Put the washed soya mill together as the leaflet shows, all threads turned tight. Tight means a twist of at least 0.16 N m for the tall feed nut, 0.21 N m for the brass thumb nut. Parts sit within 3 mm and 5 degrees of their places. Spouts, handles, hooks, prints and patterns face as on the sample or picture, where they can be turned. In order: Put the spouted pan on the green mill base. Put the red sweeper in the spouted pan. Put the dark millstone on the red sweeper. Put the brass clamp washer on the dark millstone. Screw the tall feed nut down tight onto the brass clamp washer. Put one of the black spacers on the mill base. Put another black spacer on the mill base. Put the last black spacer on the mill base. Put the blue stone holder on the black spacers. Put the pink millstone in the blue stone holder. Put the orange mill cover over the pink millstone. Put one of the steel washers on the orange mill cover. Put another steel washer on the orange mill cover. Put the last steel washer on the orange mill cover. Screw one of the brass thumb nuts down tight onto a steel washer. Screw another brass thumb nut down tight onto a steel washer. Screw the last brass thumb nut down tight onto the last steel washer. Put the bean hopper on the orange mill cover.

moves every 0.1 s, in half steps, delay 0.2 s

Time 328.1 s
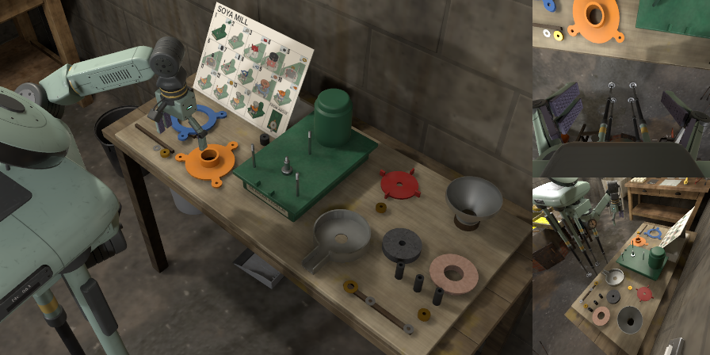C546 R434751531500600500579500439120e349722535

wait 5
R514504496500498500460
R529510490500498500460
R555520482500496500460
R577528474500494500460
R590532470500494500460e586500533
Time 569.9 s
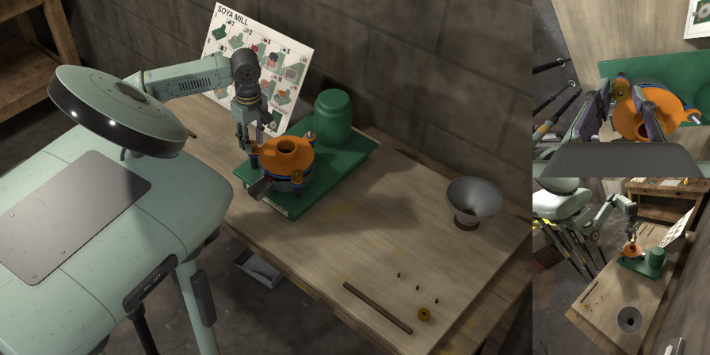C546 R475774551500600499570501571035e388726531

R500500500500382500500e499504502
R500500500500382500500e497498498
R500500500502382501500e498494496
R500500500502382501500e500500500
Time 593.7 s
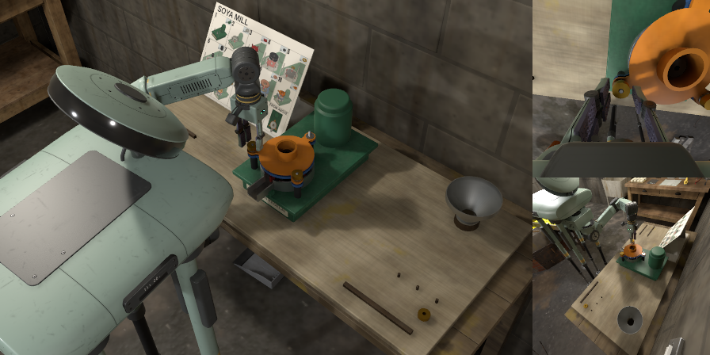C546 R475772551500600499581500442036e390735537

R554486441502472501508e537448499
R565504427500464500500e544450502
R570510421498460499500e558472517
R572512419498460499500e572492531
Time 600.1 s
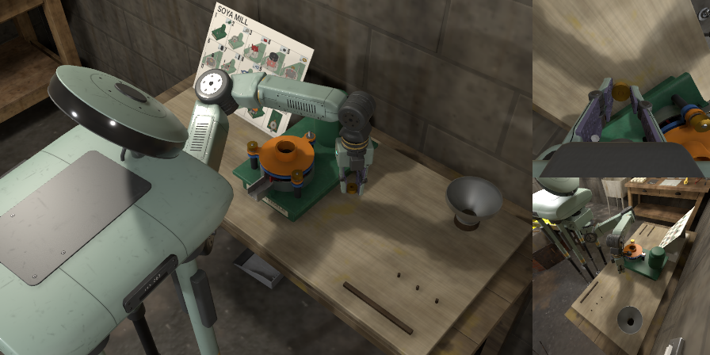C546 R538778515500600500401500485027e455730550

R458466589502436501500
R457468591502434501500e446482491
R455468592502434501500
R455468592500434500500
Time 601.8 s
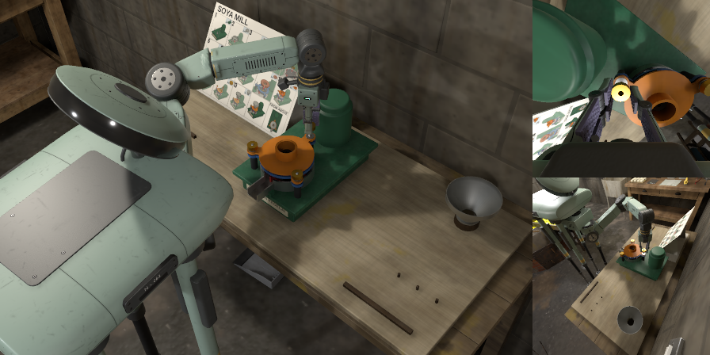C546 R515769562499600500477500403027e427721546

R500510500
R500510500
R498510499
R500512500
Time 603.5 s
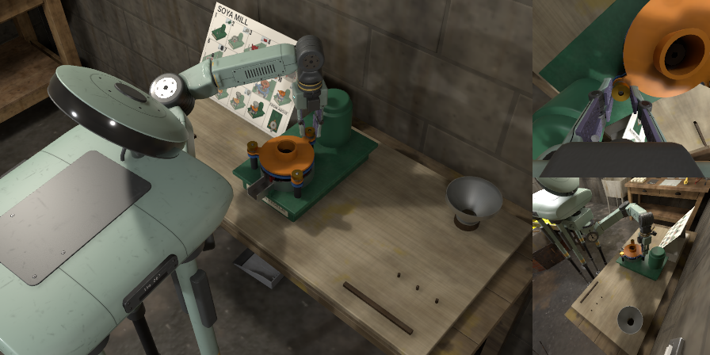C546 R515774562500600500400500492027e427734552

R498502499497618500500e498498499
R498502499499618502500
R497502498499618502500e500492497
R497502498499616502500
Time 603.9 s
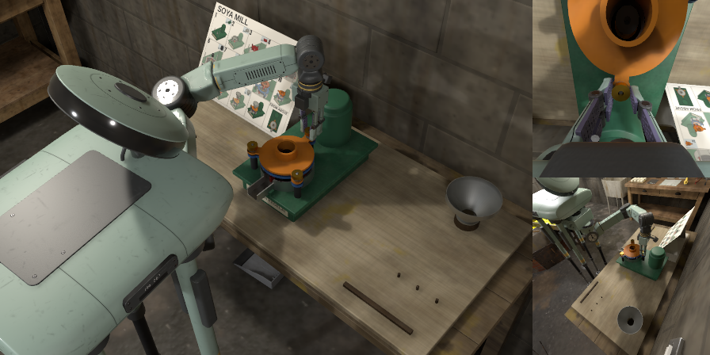C546 R515774562500600500430500572027e428736552

R497502498499618502500e498498499
R497502498499620502500e497494498
R496502499499618502500e500500500
R496502499499616502500e498498499
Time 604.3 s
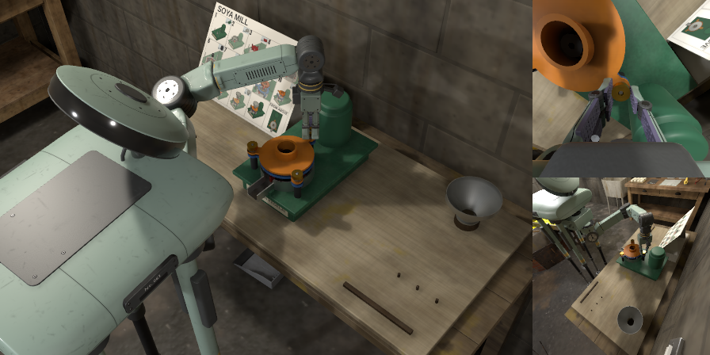C546 R515774562500600500513500599027e428735552

R496502499499616502500
R497502500499616502500e500500500
R497502500499620502500e498496499
R497502500500618500500e500498500
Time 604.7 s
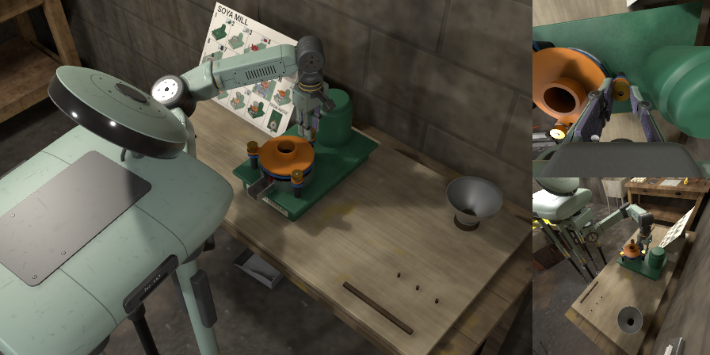C546 R515774562500600500585500553027e428736552

R496502502500618500500e498498499
R498502503500618500500
R499502502500618500500e500498500
R499502502500618500500
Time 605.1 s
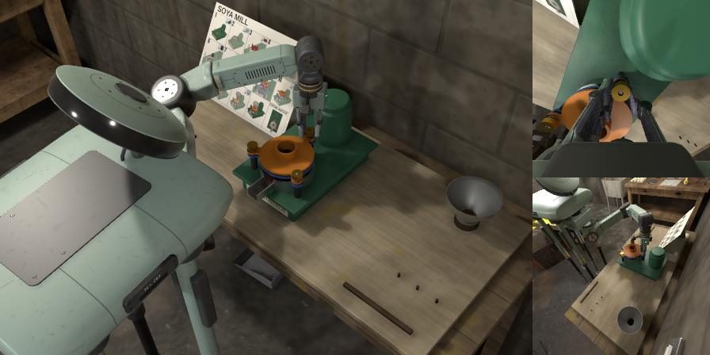C546 R515774562500600500594500467027e428735552

R499502502500612500500
R499502502500568500500
hold
hold
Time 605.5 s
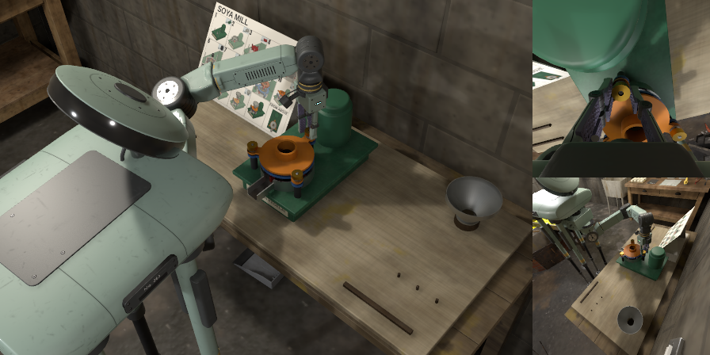C546 R515774562500600500536500407027e428738553

R499502502500500500500
hold
R500500500
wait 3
R500500500500450500510
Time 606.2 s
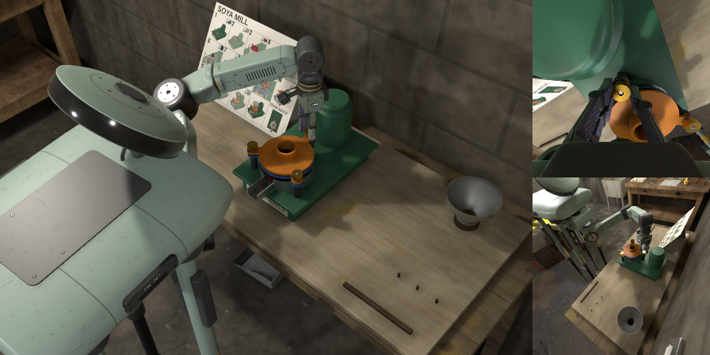C546 R515774562500600500525500403027e428739553

R499502502500400500508
R499502502502384501500
R500500500502380501500
R500500500500384500500
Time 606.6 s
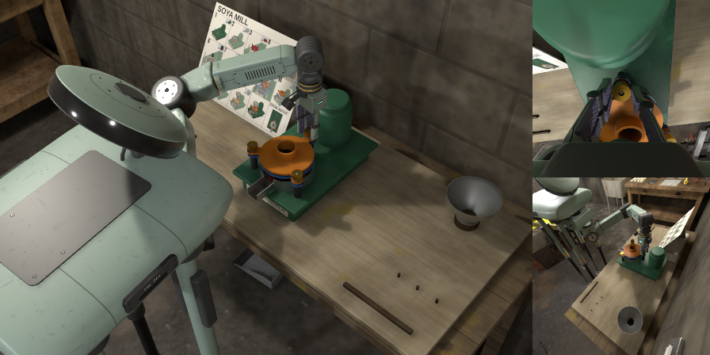C546 R514774562500600500568500426034e428736553

R500500500500384500500e492462484
R500500500500382500500
R500498500500382500500e499488494
R500498500500384500500e498498499
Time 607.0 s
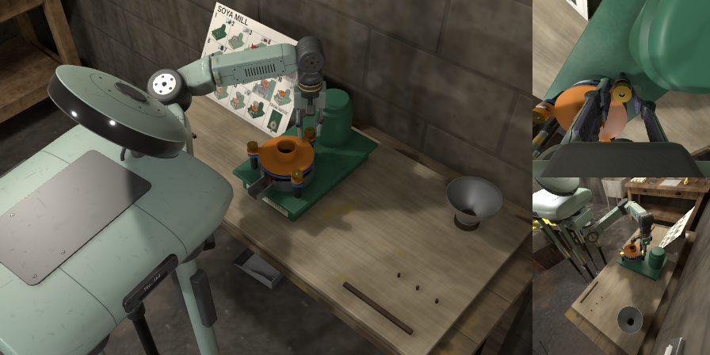C546 R514774562499600500600501507035e427728550

R502502501500382500500e499504502
R500500500502382501500e500506503
R500500500502382501500e500506503
R500500500500384500500e502502501
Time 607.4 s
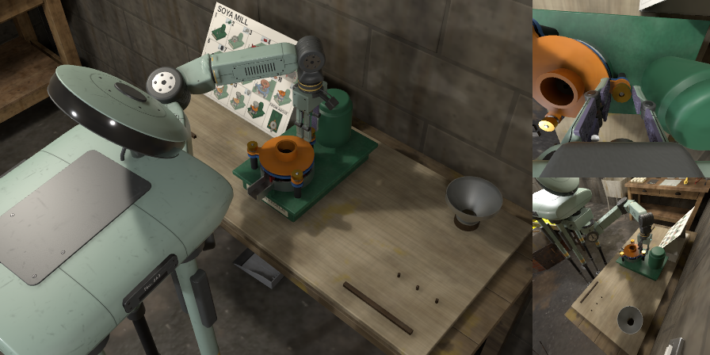C546 R515774562499600500557501582035e427726549

R500500500500380500500e498500499
R500500500502384501500e498498499
R500500500502382501500e500500500
R500500500500384500500e497500500
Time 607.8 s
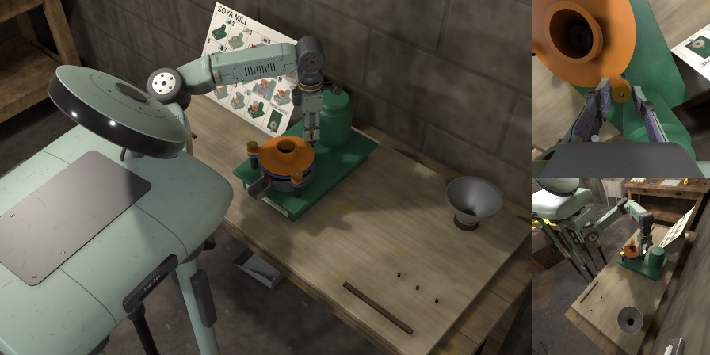C546 R514774562499600499471500596035e427727549

R500500500500382500500e497500500
R500500500502382501500e500500500
R500500500502384501500e500500500
R500500500500384500500e498498499
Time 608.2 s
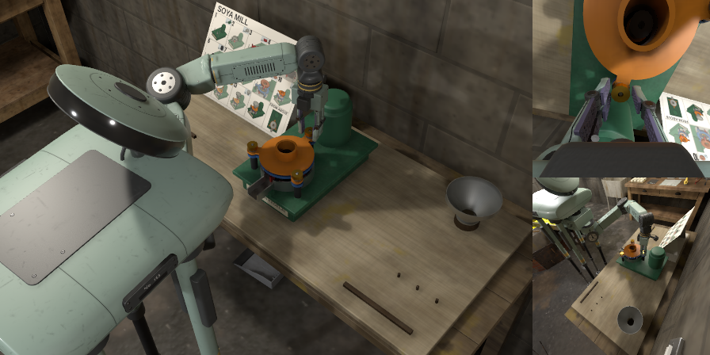C546 R514774562500600499407500537035e426727549

R500500500500384500500e498500499
R500500500500382500500e500500500
R500500500502396501465e499504502
R500500500500482500500
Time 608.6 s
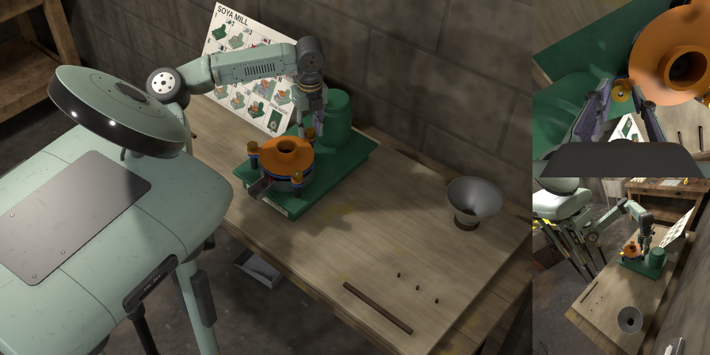C546 R514774562500600499413500451035e426727549

R500500500500572500500
R500500500500612500500
R500500500500616500500e508540516
R500500500500618500500
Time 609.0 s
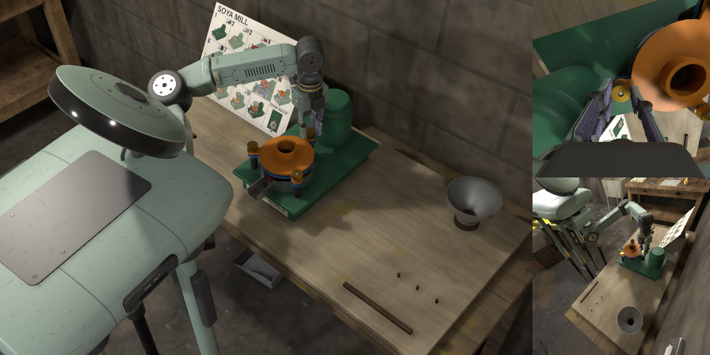C546 R515774562500600500410500457028e427730550

R500500500498618499500e503506502
R500500500498620499500
R498500499500618500500e500492497
R498500499500618500500
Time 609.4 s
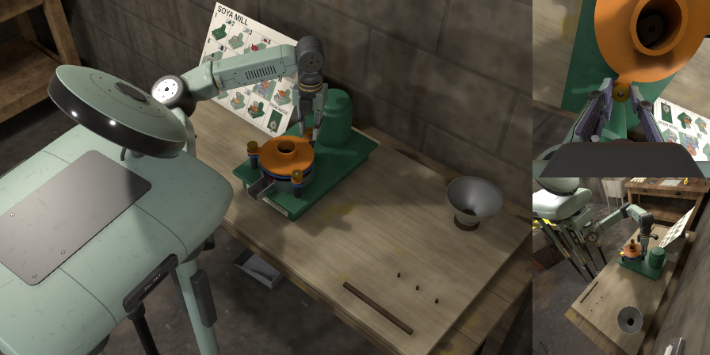C546 R515774562500600500410500543027e428735552

R498500499500618500500e500498500
R498500499499620502500e501496498
R498500499499616502500
R498500499499618502500e500500500
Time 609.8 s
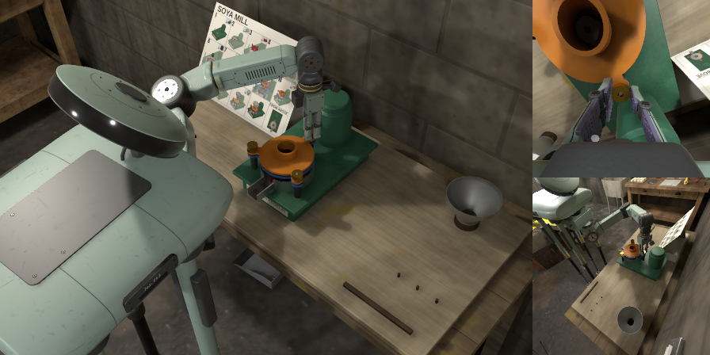C546 R515774562500600500478500597027e428735552

R498500499499620502500
R498500499499620502500e497494498
R498500499499618502500e497494498
R497500498500616500500e498498499
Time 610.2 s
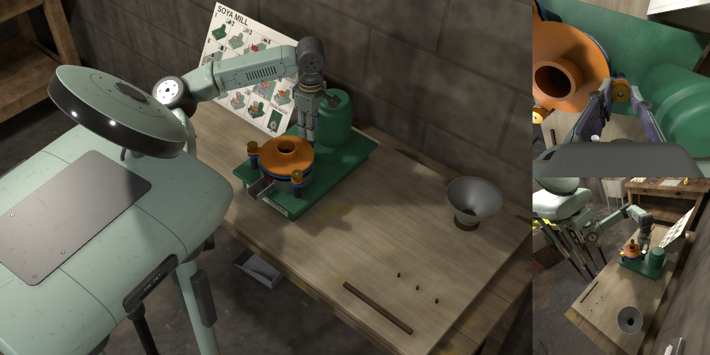C546 R515774562500600500562500578027e428736553

R496500499499618502500e498498499
R497500500499616502500e502502501
R497500500499618502500e498496499
R497500500499618502500
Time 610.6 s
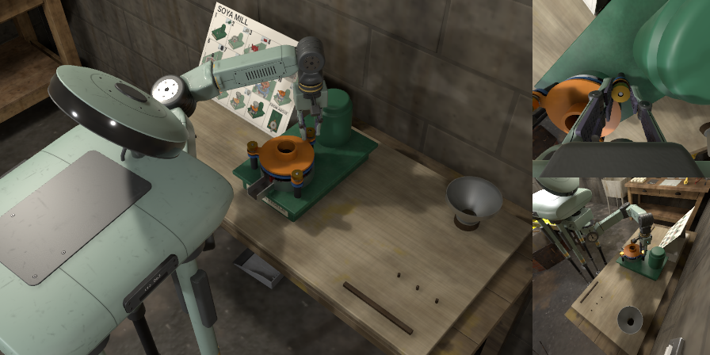C546 R515774562500600500600500500027e428735552

R497500500500620500500e500510503
R497500500500620500500e498496499
R497500500500608500500
R497500500500566500500
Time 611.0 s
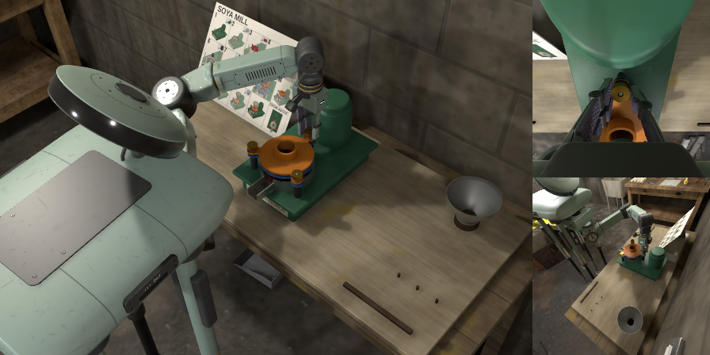C546 R515774562500600500562500422027e428737553

R499500502499526502500
hold
hold
R499500502500450500510
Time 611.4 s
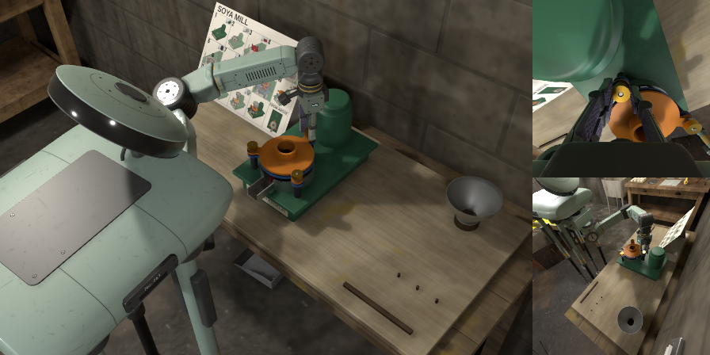C546 R515774562500600500525500403027e428738553

R499500502500400500508e491468488
R497500500500380500500
R497500500502380501500
R497498500502378501500
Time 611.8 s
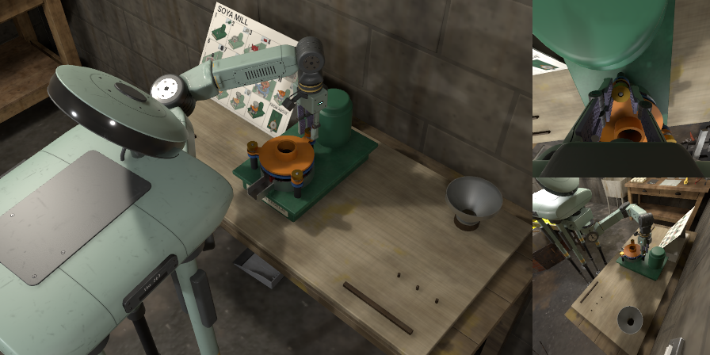C546 R515774562500600500566500425027e427734552

R500498500500378500500
R500500500500382500500e499488494
R502500501500382500500e500498500
R502500501500380500500e500504503
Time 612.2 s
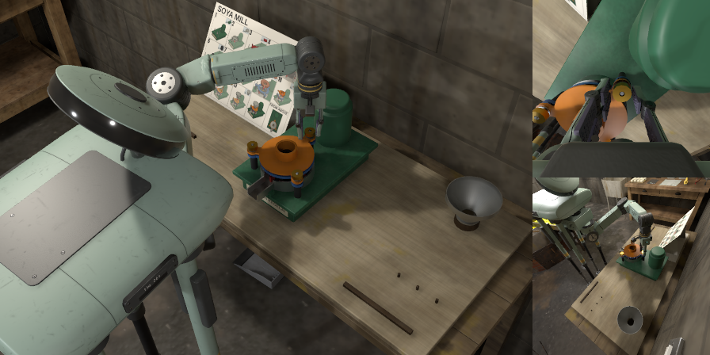C546 R514774562499600500600501506035e426727549

R500498500500380500500e498498499
R501500498500384500500e500502500
R500500500502382501500e501498498
R500500500502382501500e500502500
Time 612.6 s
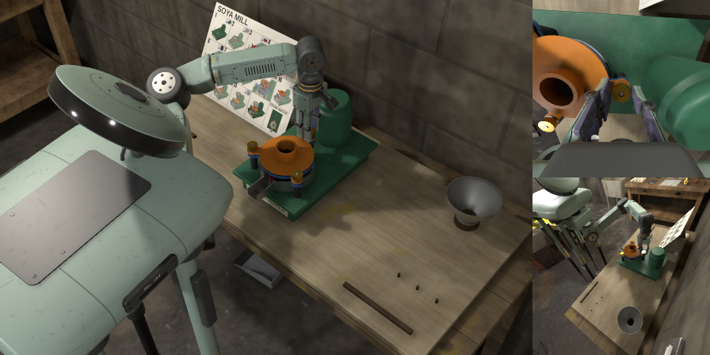C546 R515774562499600500558501582035e427726549

R500500500500382500500e498498499
R500500500500382500500e499502502
R500500500502384501500e498498499
R501500498502384501500e500500500
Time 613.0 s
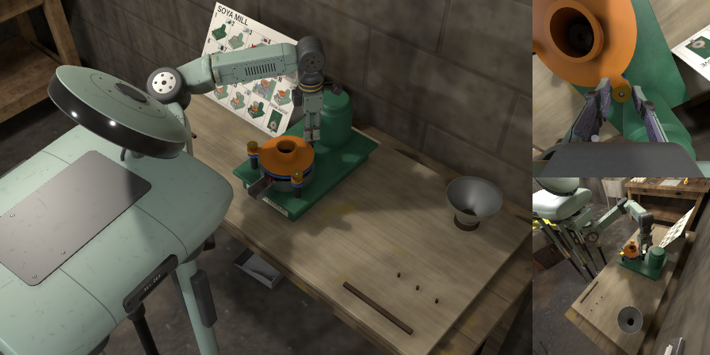C546 R515774562499600499471500596035e427726549

R500500500500382500500e499508504
R500500500500382500500e499504502
R500500500500384500500e500502500
R500498500502382501500e498498499
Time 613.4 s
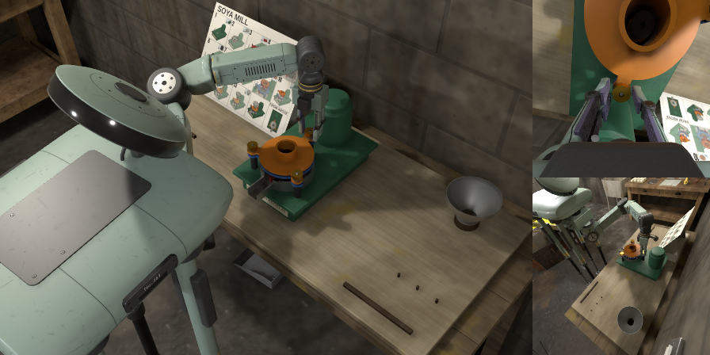C546 R515774562500600499407500537035e427727549

R500498500502380501500e500500500
R500500500500382500500e498498499
R501500498500400500465
R500500500500482500500
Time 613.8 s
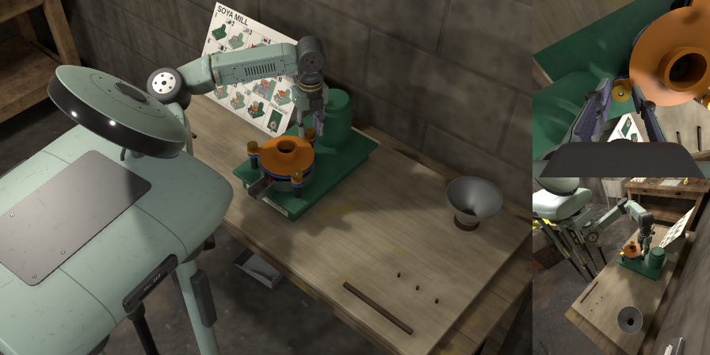C546 R515774562500600500413500450035e427727549

R500500500500570500500
R500502500500610500500
R500502500500622500500e504544518
R500502500498620499500
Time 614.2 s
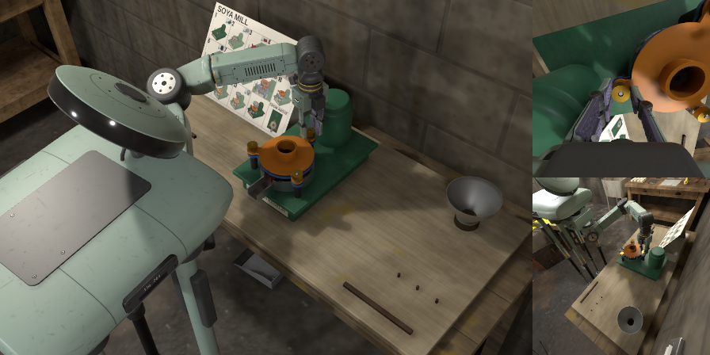C546 R515774562499600500410499456028e427727549

R500502500498620499500
R501502498498616499500e500508503
R501502498498618499500
R501502498498618499500e500498500
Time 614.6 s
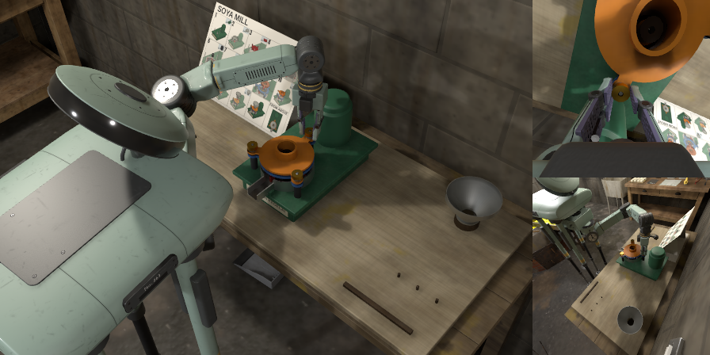C546 R515774562499600500410500543028e428735552

R501502498498616499500e498496499
R501502498498620499500e500500500
R501502498498618499500e500500500
R501502498498620499500
